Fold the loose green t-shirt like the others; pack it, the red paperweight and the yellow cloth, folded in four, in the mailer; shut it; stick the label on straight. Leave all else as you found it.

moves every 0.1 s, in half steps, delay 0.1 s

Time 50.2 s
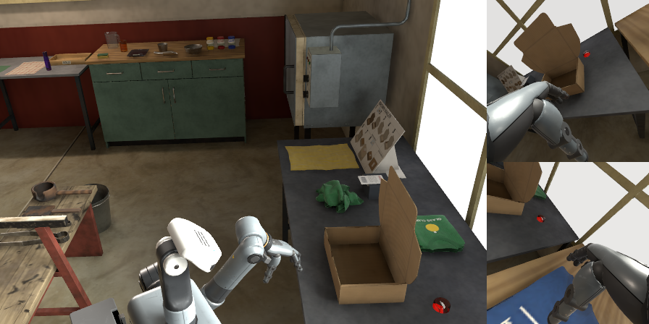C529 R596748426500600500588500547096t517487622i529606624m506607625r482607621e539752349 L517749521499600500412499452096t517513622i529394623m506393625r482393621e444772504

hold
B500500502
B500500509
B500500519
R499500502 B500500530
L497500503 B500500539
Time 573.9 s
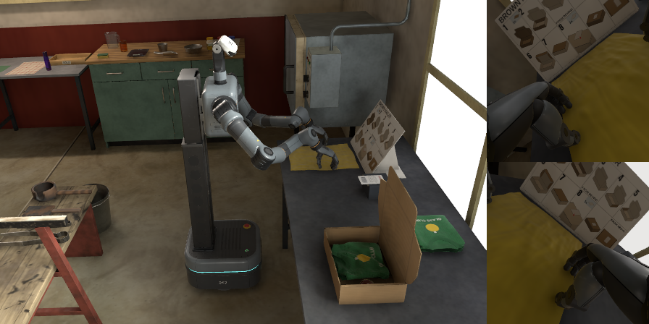C529 R596797773501600500600499502046t517515624i526577625m506578624r485579621e510744703 L594798833500600500400500498046t516485624i526422625m506423625r485422621e497770881

hold
Lt501499500
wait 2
R500510500502500501500t500505500i500495500m500495500r500495500 Lt501495500i500505500m500505500r500505500
L500508500502500496500
R498508499501500498500i500495500m500495500r500495500 Li499506500m500505500r500505500
Rt501505500i500495500m500495500r500495500 L502510501t500495500i499506500m500505500r500505500
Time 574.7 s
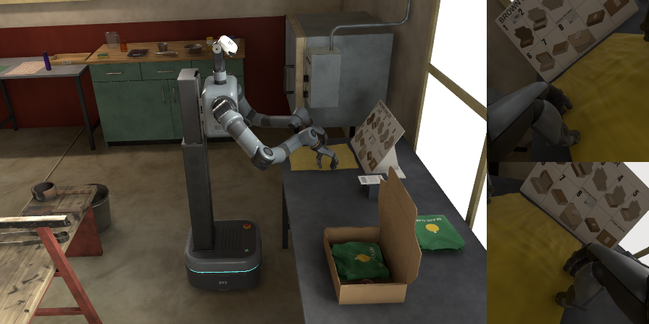C529 R596797773501600500600499502041t516517624i526575625m506574624r485575621e510744703 L594798833501600500400501498042t516484623i526426625m506426624r485426621e496770881

R501510498i500495500m500495500r500495500 Li499506500m500505500r500505500
Rt501505500i500495500m500495500r500495500 Li499506500m500505500r500505500
Ri500495500m500495500r500495500 L502510501t501495500i499506500m500505500r500505500
Rt500506500i500495500m500495500r500495500 Lt501494500i499506500m500505500r500505500
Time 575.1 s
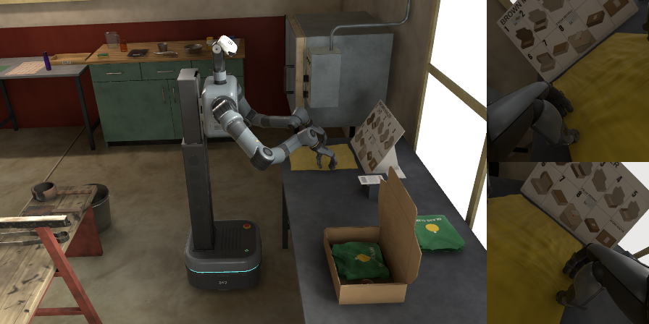C529 R595797773502600500600498503034t516519624i525569625m506569625r485569621e510744703 L594798833502600500400502498033t516482624i525433625m506432624r486432621e496770881

Rt500506500i500495500m500495500r500495500 Lt501494500i499506500m500505500r500505500
Rt500506500i500495500m500495500r500495500 Lt501493500i499506500m500505500r500505500
Rt501507500i500495500m500495500r500495500 Lt501493500i499507500m500505500r500505500
R503508499t501507500i499495500m500495500r500495500 Lt501493500i499507500m500505500r500505500
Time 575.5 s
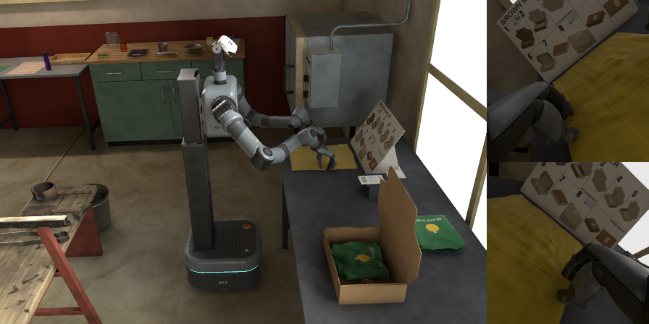C529 R596797773502600500600498503023t516522624i525562625m506562625r486562621e510744703 L594797833502600500400502498022t516478624i525441625m506439625r486439621e496770881

Rt501508500i499494500m500495500r500495500 Lt501492499i499507499m500505500r500505500
R503510499t500508500i499494500m500495500r500495500 Lt500492500i499507499m500505500r500505500
R503510499t500508500i499494500m500495500r500495500 Lt500492500i499506499m500505500r500505500
Rt500508500i499494500m500495500r500495500 Lt500493500m500505500r500505500
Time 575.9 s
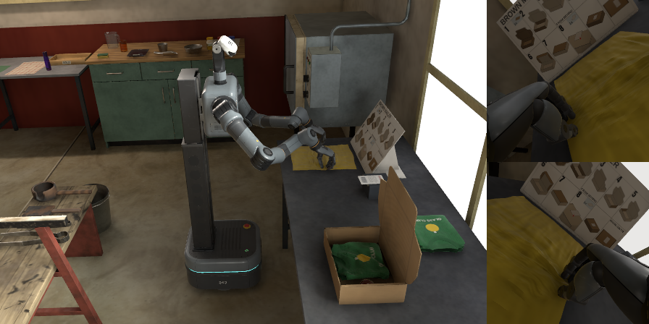C529 R596797773502600500600498503010t517529624i524555625m506555625r487556621e510744703 L594797833502600500400502498009t516472624i524449625m506445625r487445621e496770881

Rt500509499i499494499m500495500r500495500 Lt501492499m500505500r500505500
Rt500509499i500495499m500494500r500495500 Lt501491499m500505500r500505500
Rt501511497i500495498m500497498r500495500 Lt501492499m500504500
Rt503525491i499487495m500493496 Lt501492500
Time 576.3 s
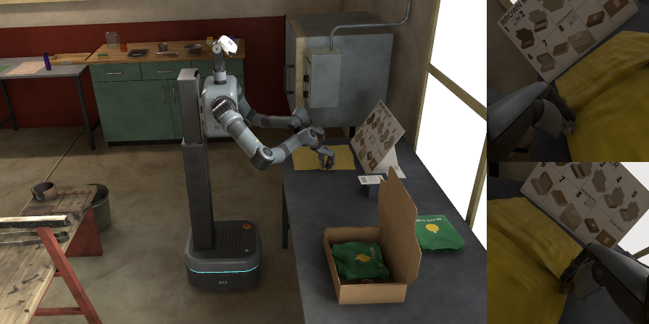C529 R596797773502600501600498503002t516533625i524551625m506552626r487551621e510744703 L594797833502600500400502498000t516467624i524452624m506450625r487450621e496770881

Rt505537484i498480491m500489494 Lt501492499r500501500
Rt506539482i498479490m500488494 Lt501491499
Lt500490499i500499500
R501508498 L502508501
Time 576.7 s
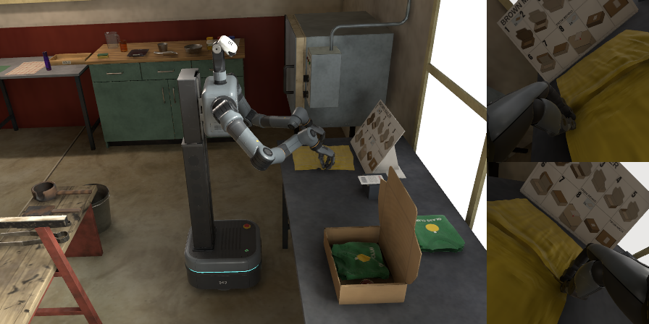C529 R596797773502600501600498502000t515536624i524549624m506551625r487547621e510744703 L594797833502600500400502498000t516463625i524451624m506452625r487452621e496770882

R501504498499500502500 L504504502t502485495i499507498m500504498
R501498498 L503498503t504473489i499515494m500508496
R501492498499500502500 L501490503499500502500t505464481i498522490m500511494
R501484498499500502500 L500484500
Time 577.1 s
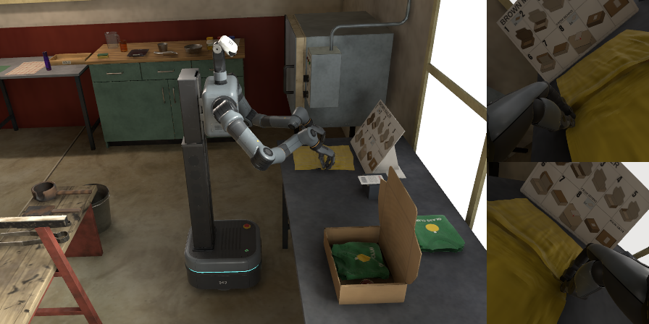C529 R596797773501600500600498503000t515536624i524549624m506551625r487547621e510744703 L594797833502600500400502498000t516458624i524449625m506452625r487452621e496770882

R500480500499500502500 L500480500499500502500i498521490
R502480501 L500482500
R502486501501500503500 L502486501
R501492498 L500490500t502501500i500498500m500497499r500496500
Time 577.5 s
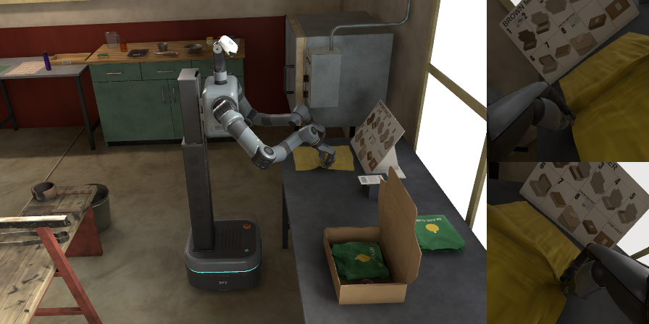C529 R596793773500600500600500502000t515536624i524549625m506551625r487547621e511742702 L594793833500600500400500498000t515457624i524451624m506452625r487452621e498770881

hold
hold
Lt501492497i500504498m500501499
Lt501490497i500506498m500502499
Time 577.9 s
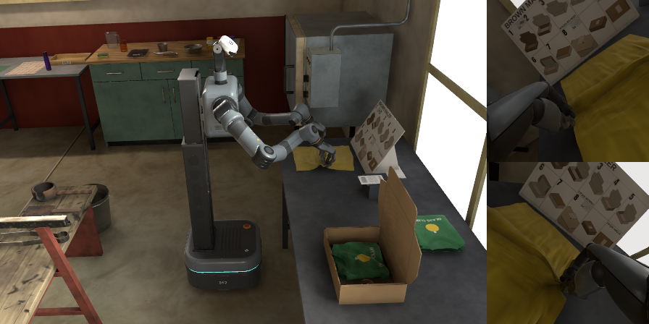C529 R596792772499600500600501502000t515536624i524549625m506551625r487547621e511742702 L594792833500600500400500498000t516458624i524448625m506449624r487448621e498770881

Lt501494498i500503499m500501500
Lt501498499i500502499
L501498498501498498500t500504500i500497501m500496501r500495500
L504496495501498494500t500516501i502484502m500485502r499485501
R499502502 L508494492500500489500t500524500i502476500m500474502r498475501
R499504502498500499500 L509492489500500485500t500523499i502479499m500482499r498482500
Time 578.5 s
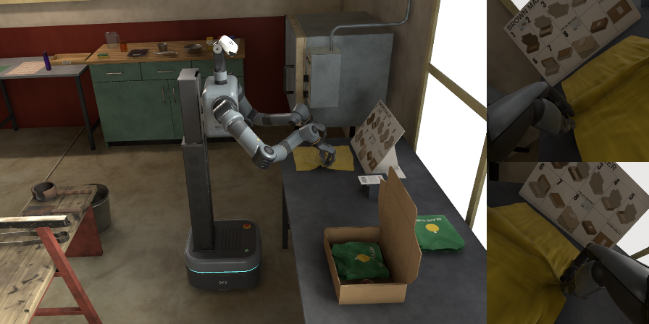C529 R596792772499600500600501502000t515536624i524549625m506551625r487547621e511742702 L595792832504600500400504497020t516471624i525434626m506434627r486434622e498770881

R500506500 L512492488501500483500t500514499m500488498r499489499
R500504500 L510492487499500482500r500495499
R500504500 L510494487500500480500t501501500
R499506502 L508496486500500476500
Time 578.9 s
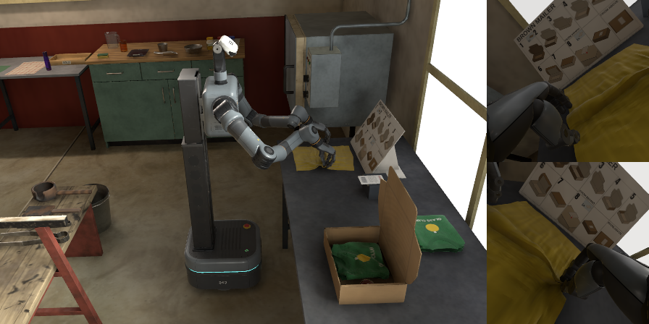C529 R596793772500600499600500502000t515536624i524549625m506551625r487547621e511743702 L598790830516599501401516497046t516485623i526422625m506423625r485423621e497770881

R497506501 L508504488501500474500m500499500
R498506499 L505510489501500474500
R500506500 L501514492500502480500
R500506500 L500518496499502488500
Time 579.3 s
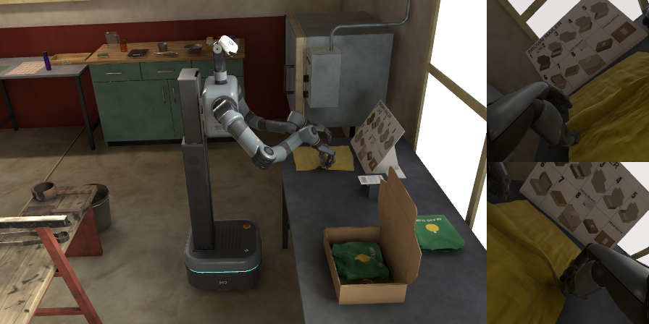C529 R596795772500600499600500502000t515536624i524549625m506551625r487547621e511743703 L600791828533594501406533497046t517484623i526422625m506422625r485422621e492772881

R500506500 L501518498500500496500
L500514500
R500502500
L500502500
